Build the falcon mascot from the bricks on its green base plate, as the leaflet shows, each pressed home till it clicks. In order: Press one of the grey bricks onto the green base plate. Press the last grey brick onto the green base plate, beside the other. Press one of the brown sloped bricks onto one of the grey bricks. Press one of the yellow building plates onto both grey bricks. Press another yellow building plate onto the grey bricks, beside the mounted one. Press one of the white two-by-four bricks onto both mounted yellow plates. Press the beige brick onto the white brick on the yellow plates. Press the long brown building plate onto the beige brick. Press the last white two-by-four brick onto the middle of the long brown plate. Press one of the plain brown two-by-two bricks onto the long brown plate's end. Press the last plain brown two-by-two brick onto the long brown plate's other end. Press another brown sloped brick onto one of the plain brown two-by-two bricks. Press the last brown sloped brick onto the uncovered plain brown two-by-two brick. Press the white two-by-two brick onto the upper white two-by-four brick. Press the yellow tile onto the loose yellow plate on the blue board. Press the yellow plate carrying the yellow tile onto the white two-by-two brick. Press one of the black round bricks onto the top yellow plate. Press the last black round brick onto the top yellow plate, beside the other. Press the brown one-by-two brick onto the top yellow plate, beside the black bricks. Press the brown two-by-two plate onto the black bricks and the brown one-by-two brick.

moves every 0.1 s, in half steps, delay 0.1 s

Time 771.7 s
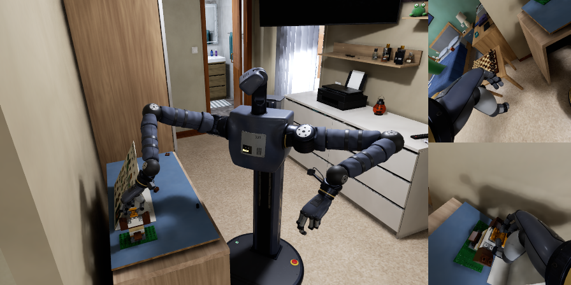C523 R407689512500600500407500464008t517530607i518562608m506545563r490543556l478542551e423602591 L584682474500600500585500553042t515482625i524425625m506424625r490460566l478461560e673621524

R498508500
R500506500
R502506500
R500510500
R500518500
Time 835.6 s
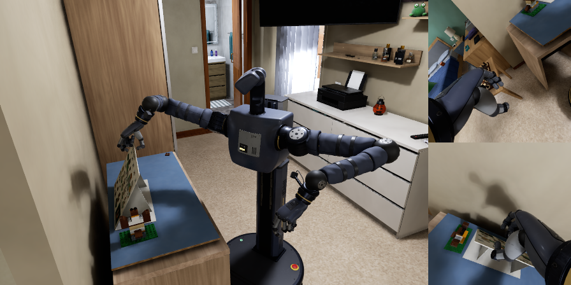C523 R408629548504599488404500473019t517524606i517570607m507544574r490540566l479539560e424603635 L561682471500600500593500537042t515482625i524425625m506424625r490460566l478461560e658621505

R499464640t499496500i500499500
R500474644t500500498i501493498m500500498r500500498l500501498
R501480646t500501500i500498500m500499500r500500501l500501500
R501486646r500500501
R499492640t500501500i500499500r500500501l500500501
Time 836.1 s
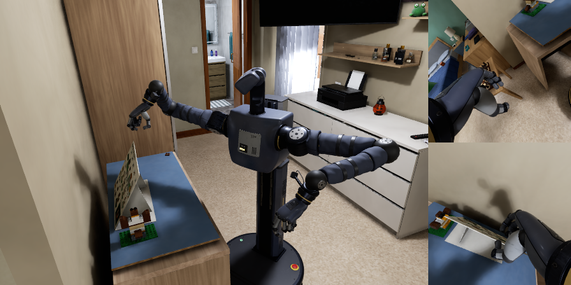C523 R408620586504599488404500473013t517526606i518565607m507543574r490540566l479540559e431617662 L561682471500600500593500537042t515482625i524425625m506424625r490460566l478461560e658621505

R498498612t500506498i501494498m500500497r500500498l500500498
R499500581502502500500t500501500i500501500m500501500r499500500l500499500
R499502564r500500501
R500502560502502500500r500500501
R499502564501506498500e528518530
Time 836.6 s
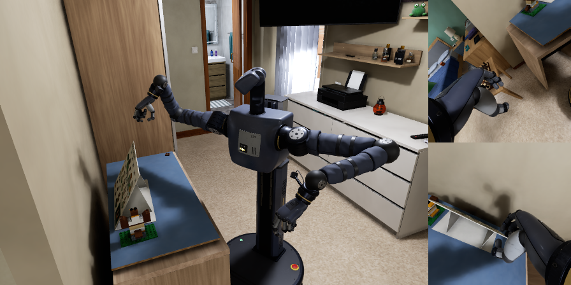C523 R408620611504599488403501474011t517528606i518565607m507544574r490540566l478539559e439632675 L561682471500600500593500537042t515482625i524425625m506424625r490460566l478461560e658621505

R499506572501512498500e541510541
R500508578504516499500e548508546
R501506580504518499500e547506540
R501510597503526497500e561508547
R500520619503536497500e589502561
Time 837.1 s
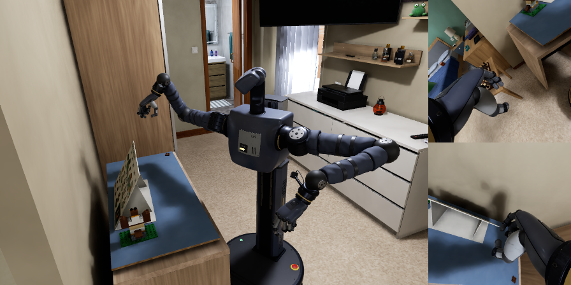C523 R408621632504599489401503487012t517528606i518566607m507544574r490540566l478539559e450635685 L561682471500600500593500537042t515482625i524425625m506424625r490460566l478461560e658621505

R502528633505544497500e613490567
R502532635505548497500e626472562
R501536631505550497500e634456552
R502542627505552497500e610466531
R501550621506554499500e578492516 Le500496500
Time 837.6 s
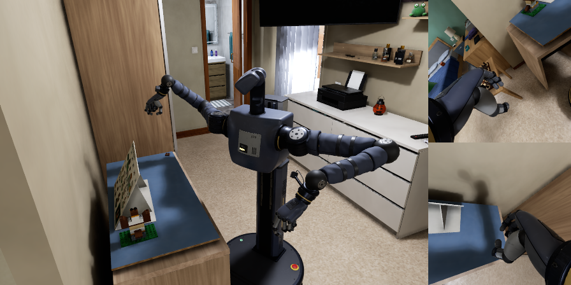C523 R408630668504600492405506530012t517528606i518566607m507544574r490540566l478539559e480630700 L561682471500600500593500537042t515482625i524425625m506424625r490460566l478461560e658621505

R498562618506556499500
R497570614506556499500
R499580607506556499500
R501590597506556499500
R499598589504556499500
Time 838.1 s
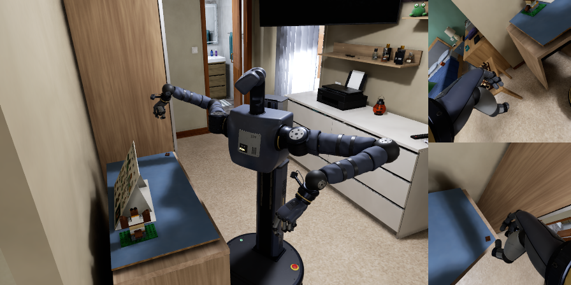C523 R408648699502600495432505573012t517528606i518566607m507544574r490540566l478539559e495630703 L561682471500600500593500537042t515482625i524425625m506424625r490460566l478461560e658621505

R499608579504554499500e500532498
R498620568504554499500
R496628552504552501500
R497634540506548501500
R498634527504544499500
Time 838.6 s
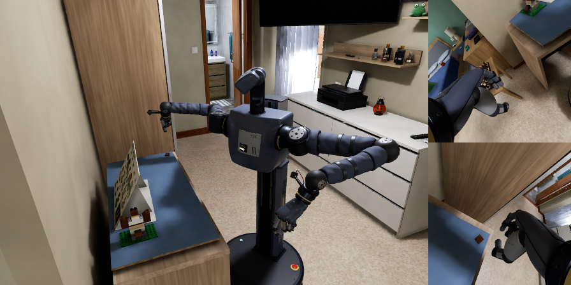C523 R408678718500600497475503597012t517528606i518566607m507544574r490540566l478539559e496637702 L561682471500600500593500537042t515482625i524425625m506424625r490460566l478461560e658621505

R496632517502538501500
R496620509502530501500e470548487
R499602504502524500500e474544486
R500578502502516500500
R500560500502508501500
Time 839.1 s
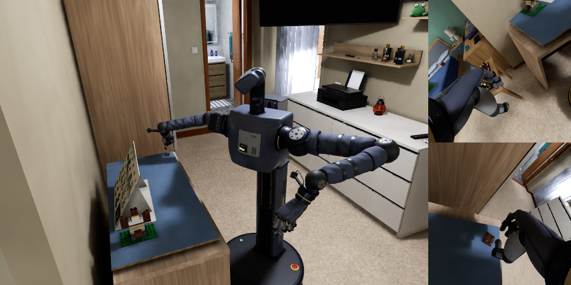C523 R408710722500600499505501600012t517528606i518566607m507544574r490540566l478539559e488648699 L561682471500600500593500537042t515482625i524425625m506424625r490460566l478461560e658621505

R500536498500504502500
R500514500500502500500
hold
hold
R500512498
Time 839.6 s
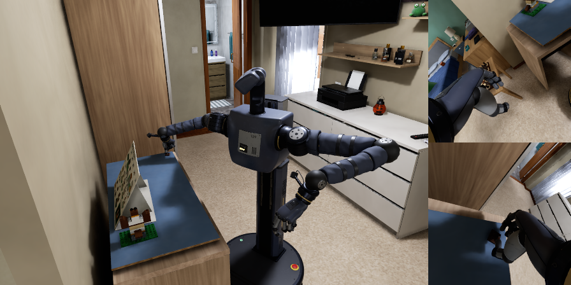C523 R408717722500600500508500600012t517528606i518566607m507544574r490540566l478539559e486652698 L561682471500600500593500537042t515482625i524425625m506424625r490460566l478461560e658621505

R500524500
R500524500
R500514500
R500506500
Ri500500501
